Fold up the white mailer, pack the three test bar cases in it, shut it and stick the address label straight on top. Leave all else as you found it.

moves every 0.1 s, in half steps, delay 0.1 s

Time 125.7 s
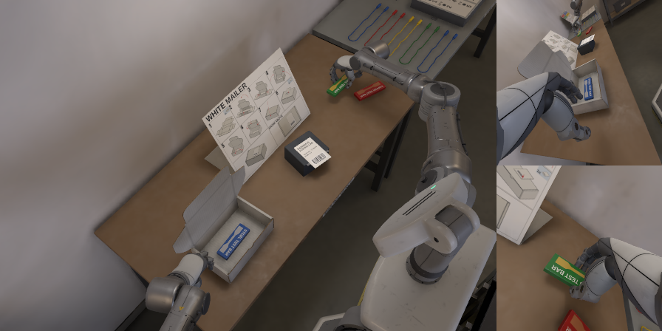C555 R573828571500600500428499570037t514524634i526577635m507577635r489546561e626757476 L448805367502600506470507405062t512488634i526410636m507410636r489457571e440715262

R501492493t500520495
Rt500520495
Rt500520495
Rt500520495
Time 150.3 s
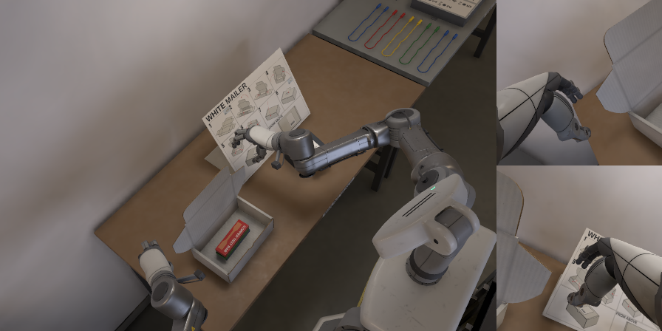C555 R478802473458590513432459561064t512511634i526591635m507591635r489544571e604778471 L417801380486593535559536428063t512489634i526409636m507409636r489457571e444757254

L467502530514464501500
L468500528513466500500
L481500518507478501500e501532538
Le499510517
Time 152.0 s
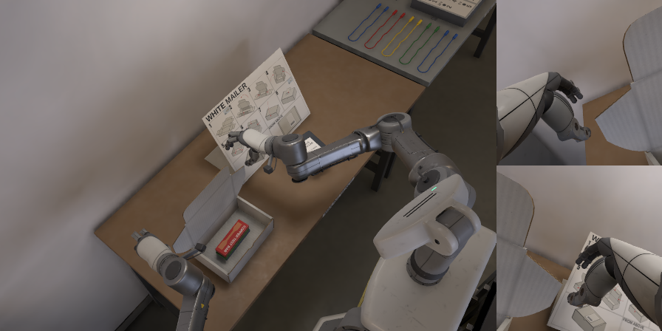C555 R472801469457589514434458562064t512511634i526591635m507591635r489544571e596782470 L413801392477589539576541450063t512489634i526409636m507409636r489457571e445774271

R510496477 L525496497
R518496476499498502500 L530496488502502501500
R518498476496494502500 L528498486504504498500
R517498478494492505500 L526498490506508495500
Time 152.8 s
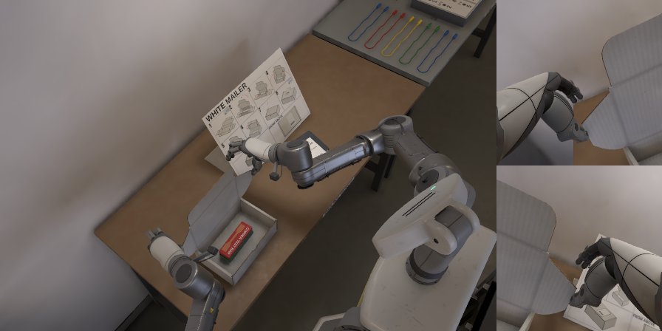C555 R475802459454589505429460558066t512509634i526591635m507591635r489544571e600783469 L423802392485588544574540445065t512491634i526409636m507409636r489457571e447775267

R498502453479484507500t500502500 L546502513512516481500
R494502452477482507500t501503500i500498500m500498500e506504499 L545504520513518477500t500497500i500502500m500502500
R490506454474480508500t500502500i500499500m500499500e502498501 L541508522512520474500t500499500i499500500m500501500
R486510459471480505500t500506500i500497500m500497500r500500499 L537510521512520474500t500494500i500503500m500503499
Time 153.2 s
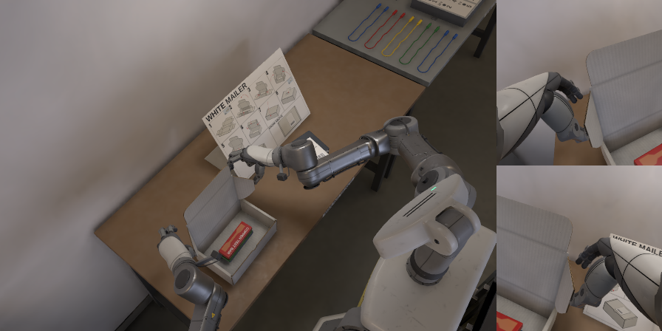C555 R475802448450586485424465555065t512510634i526591635m507591635r489544571e603784468 L433802395503585552571534439064t512490634i526409636m507409636r489457571e448776264

R483508466471486505500t501514499i499494500m500494499r500500497 L529508525512514474500t501487500i499506500m500506499r500499497
R478506476471492505500t501515499i499493500m500493499 L520508526511508473500t501485499i500507500m500507499r500500497
R481504485478498503500t501520497i499490499m500490498r500500497 L511506521507502478500t501481497i499510499m500510498r500500497
R485502491482500501500t501519496i500489498m500489498r500500497 L505504516505500484500t501481496i500511498m500511498r500500497
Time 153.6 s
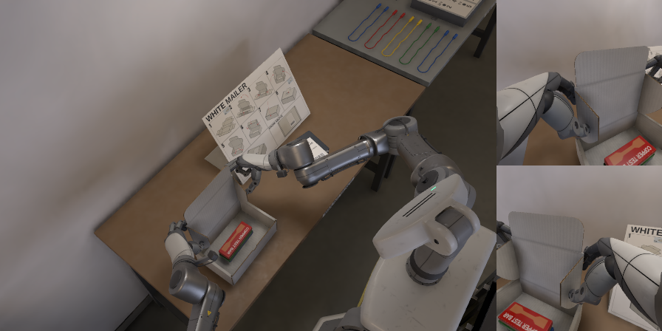C555 R471804440451578462419474552049t514520634i525585635m507585635r489544569e602784468 L440804400526578557570526434049t513480634i525415636m507415635r489456569e448776266

R488502493484502501500t501517496i500489498m499490498r500500497 L505502514505500486500t501484496i500511498m500510498r500500497
R489502491486502502500t500511498i500491499m500493499r500500497 L505502514505498486500t500490498m500507500r500500497
R492504494489502501500t499509499i499491499m500494500r500501497 L504502511503498490500t499492499i499508499m500505500r500499497
R494502495492502501500t499509498i499491499m500494500r500501497 L502500507502498491500t499491498i499508499m500505499r500499497
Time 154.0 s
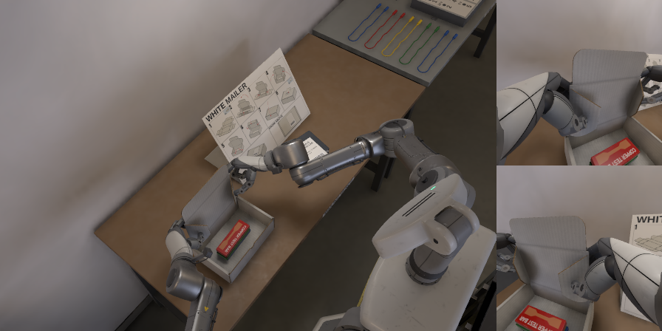C555 R468805439450572453419480556023t516535631i525575634m506573632r489544565e600786467 L441805404534572560573520434023t516466631i525425634m507428633r489457565e448778268

R495502496493502499500t499510498i499491499m500494500r500501497 L501500506501496493500t499489498i499508499m499506499
R494502498493502499500t498508498i500493499 L501502506502496494500t499489497i500507499m499505499r500499498
R494502498494504501500t498504500i500496500m500498500r500501498 L501502506502496494500t498492499i500505500r500499498
R495502496494504501500t497500500i501499500m500501500 L501502506502496494500t498497500m500502501
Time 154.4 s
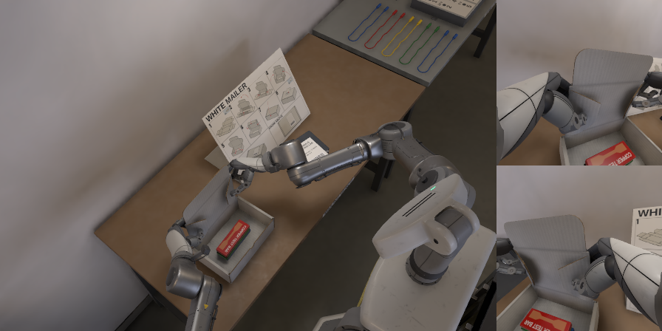C555 R466805438449569449420484558011t517540631i524568634m507567633r489545561e599787466 L441806406537569562575516436011t517460631i524432633m506434632r489455562e448780270

R495500496496502499500t497501500m500501500r500501499 L501500506501498496500t497498500i500503500m501502501r500499499
R494500498496500499500t497503498i500498499m500499499 L501500506501500496500t497496498i500504499m500502500e494492511
R494500501t496498500i500501500m500502501 L499502507501500496500t497493497i500504499m500503499
R494502501497502500500t496499500i500499500m500499501 L499502507t497495498i500503499m500501499
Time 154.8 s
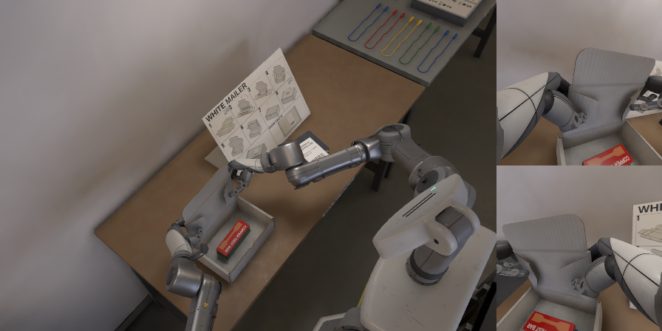C555 R465806438449568447421486560011t517540632i525568634m507567633r489546560e598789465 L441806407539567563577514438007t517459631i525434634m507436633r489454560e448780271

R496502499496502499500t499500501 L502500507500498497500t496498500i500501500
R496500499t499502500 L504500505501498496500t497499500i500501500
R500498500t499497501i500503501m500504501r500499502 L503498500501500498500t499499500
R506498499502500501500t497486502i500513502m500514502r500499506 L502498494t500499499i500500499
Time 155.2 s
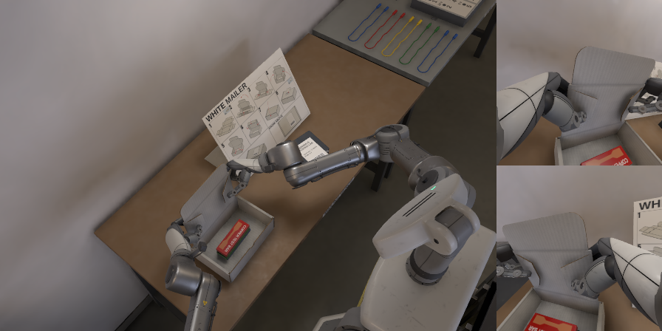C555 R464806438449566446421488561013t517537632i525567634m507566634r489546560e597789465 L441806408541566564578512438006t517458631i525435634m507437632r489454560e448781272

R510496497t496479501i500518501m500519501r500500508 L503496492499500504500t500500499i500500499m500499500
R510496497504500501500t497481500i500515500m500516500r500500507 L505496491t500500499i500499500
R510496500506498499500t498486500m500508500r500499505 L503494490499502504500t500500499i500499500m500499500
R512496501506496499500t499491500r500498504 L501494488498504506500t500502500i500498500m500497500
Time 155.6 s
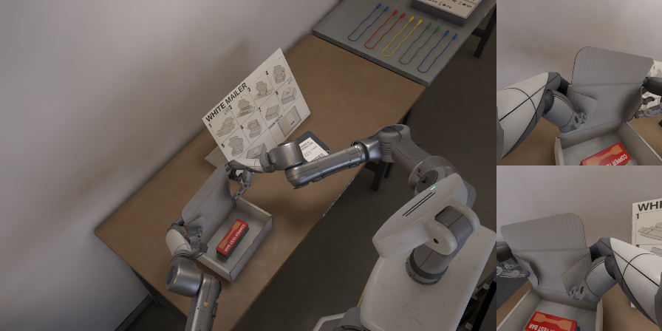C555 R465806438448567447421487560050t513518634i525584635m507584635r489546568e598789465 L441806407539566563578513438009t517460631i525433634m507435632r489454560e449781271

R512494501507496501500 L501494488497504508500t498509501i500492500m500491501r500501503
R512494501507496501500r500499501 L500494487498504509500t497517502i500486501m500484502r500502506
R512494504510498500500t500500499 L498494486497502510500t496523502i500481501m500484502r500503507
R514494505513500500500t500502500 L497496485497502510500t496524501i500487501m500488502r500501506
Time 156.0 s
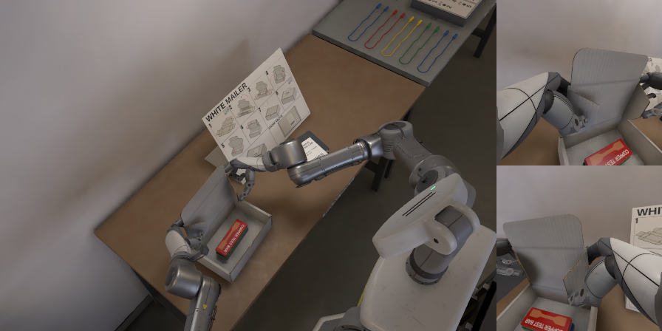C555 R467805439450570449420484557061t512510634i525587635m507587635r489544572e600787467 L441805405537570561575516436028t515469632i525424634m507426634r489455563e448778269

R515494507513500500500t500503500 L497496485497500513500t497519500i500496500r500500505
R515496509513500500500t501504500 L496494482497500513500t498510500
R522496517516502499500t501504500 L490494474496498515500t501496501m500499500r500500502
R529494528518504499500 L480494467495496516500t501491501
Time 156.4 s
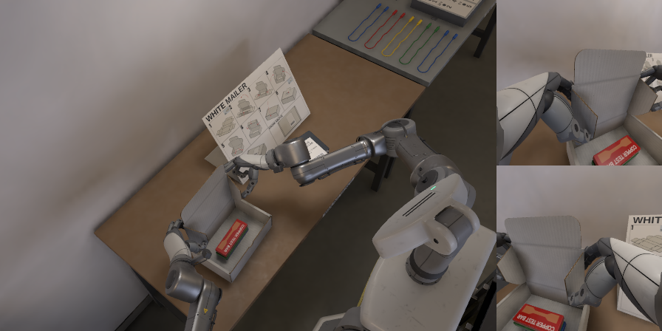C555 R470805441450574456420479556059t512512634i525587635m507587635r489543571e602785467 L439805401531574559573521435064t511494633i525413635m507414635r489456570e448777266

R533492536 L471494459
R533486539506502499500t500502500i500498500m500498500e532464520 L468492460499502504500
R525452530507504498500t501505500i500495500m500495500 L463498476501514506500
R515416517512506494500t501508500i500492500m500492500 L457502497501528508500
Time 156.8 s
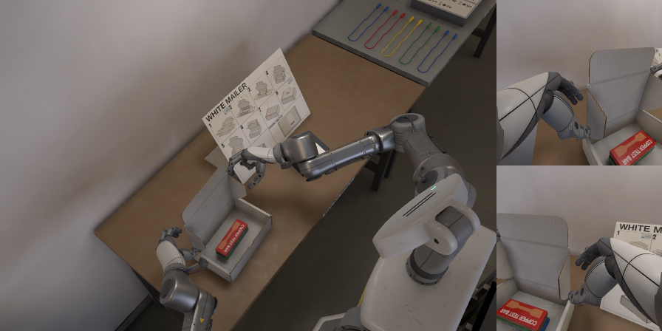C555 R476803448449578464421474555055t513515634i525586635m507586635r489543571e609781470 L433804394525578558572525435056t513486634i525413635m507414635r489456571e448773260

R507400508516508492500t502510501i500490500m500490500 L452502506500534510500
R502402501517508491500t502510501i500490500m500495500 L454500507500534510500
R489414484517508491500t501504500i500496500m500495500 L454500507501534511500
R474430465518508494500t500503500i500497500m500496500e419462513 L451498505501534511500e462354592
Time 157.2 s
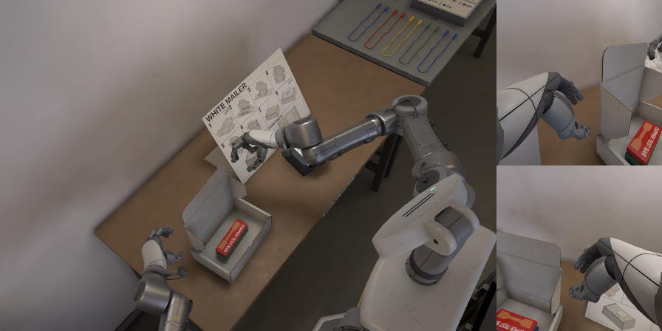C555 R478784452451584475423472557034t514525634i525575635m507576635r489543571e606767476 L424805394532579552553530421056t513486634i525413635m507414635r489456571e440753264

R453446446518508494500i500499500m500499500 L446496504500532513500e475376604
R440456433517508491500t501509498i500496499m500497499r500500498 L451498505499532514500
R435462424517508491500t500501500i500499500m500499500r500500499 L465502509500534513500
R435464421518508494500t500505499i500498500m500497499 L483508512499536512500
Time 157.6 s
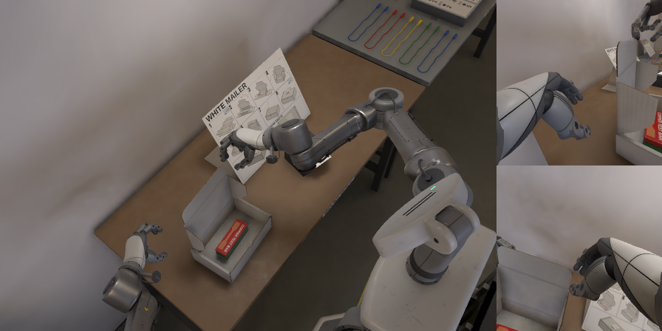C555 R469772442455589489425469558027t515529634i525572635m507573635r489543571e584762477 L413805396536582545530536411056t513486634i525413635m507414635r489456571e434729283

R436464422518508494500t499497501i500501501m500500501r500500501e364472460 L502514520499534512500
R441466429516506492500e378462458 L520518526499534512500
R466478456511504496500e425478469 L529522528500534510500
R492490484 L531522532501534511500
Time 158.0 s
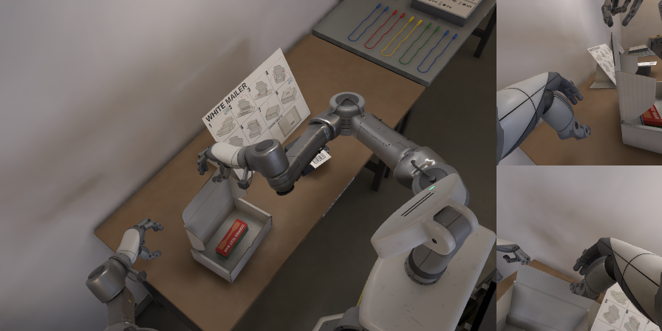C555 R455765427460592503426466558025t515530634i525572636m507572636r489543571e556756469 L413809399540585535502537407056t513486634i525413635m507414635r489456571e434729299

R504496501 L533522533500534513500
L534522531500534513500e514546567
L531524529501534511500e518558565
L529524528501534511500e522562566
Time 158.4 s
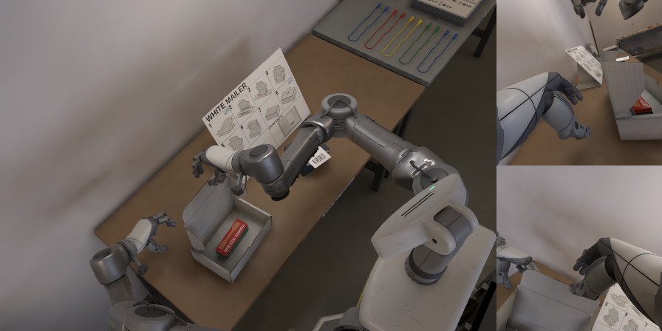C555 R454764425461592505426465558027t515530634i525572636m507572636r489543571e552755467 L419814406539588525475536410056t513486634i525413635m507414635r489456571e436736312

L534524531500534510500
L539528535500532510500t500499500i500502501m500502500
R503498500 L552536541499520507500t501496500i500504501m500503500
L561542545500506503500t500495499i500503500
